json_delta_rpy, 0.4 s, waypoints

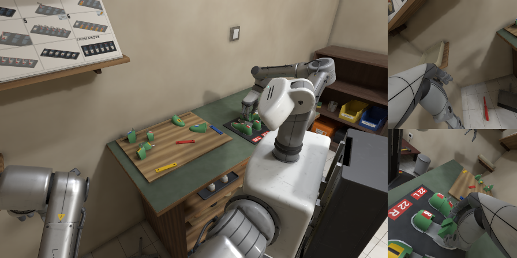R 367 -633 68, 0 0 -100, 35 94 0, 34, tips 14 24 134, 26 74 136, 6 75 135, -11 47 60. L 520 428 250, 0 0 -100, -100 0 0, 104, tips 9 10 133, 25 -112 135, 7 -113 135, -11 -113 131. Base. Camera -2 511 761, 46 -69 -56, -84 -54 -3

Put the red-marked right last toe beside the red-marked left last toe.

{"right": {"position": {"x": 0.2, "y": 0.7, "z": -5.0}, "rotation": {"roll": 0.0, "pitch": -1.1, "yaw": 0.0}, "grip": 0.19, "thumb": {"thumb_x": -1.0, "thumb_y": 26.0, "thumb_z": -8.0}, "index": {"index_x": -2.2, "index_y": -15.0, "index_z": -3.9}, "middle": {"middle_x": -0.5, "middle_y": -9.2, "middle_z": -2.9}, "ring": {"ring_x": 0.0, "ring_y": 0.1, "ring_z": 0.0}}, "left": {"position": {"x": -0.1, "y": 0.0, "z": 0.0}, "rotation": {"roll": -0.1, "pitch": 0.0, "yaw": 0.0}}, "base": {"forward": 0.0, "left": 0.1, "turn_left": 0.0}}
